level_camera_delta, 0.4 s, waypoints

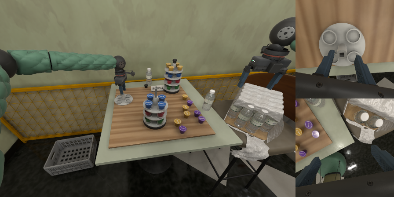R 478 264 458, 0 100 0, 99 0 -14, 110. L -183 467 733, 1 100 -1, -16 -1 -99, 44. Base. Camera 566, 0 59 81, 100 0 0

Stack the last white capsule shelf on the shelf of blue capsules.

R500500500500500500500 L494506508501502502500 B500500500
